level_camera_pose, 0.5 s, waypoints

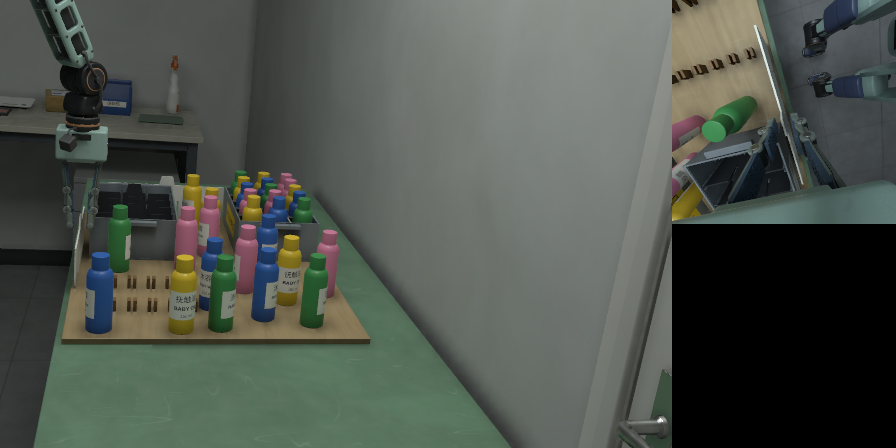R -462 498 1577, 0 100 0, -97 0 -23, 24. Base. Camera 609, 3 28 96, 99 -11 0
R384625644500600500403500477024 B500500500

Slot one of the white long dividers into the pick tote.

R384624644500600500403500477000
